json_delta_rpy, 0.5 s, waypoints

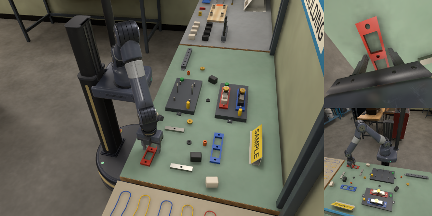R 325 -399 854, 0 -1 -100, 100 -6 0, 62. Base. Camera 631 -1111 1816, -23 70 -67, 96 26 -6

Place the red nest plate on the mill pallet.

{"arm": {"position": {"x": -0.5, "y": -0.3, "z": -0.2}, "grip": 0.33}, "base": {"forward": 0.1, "left": -0.1, "turn_left": 0.0}}
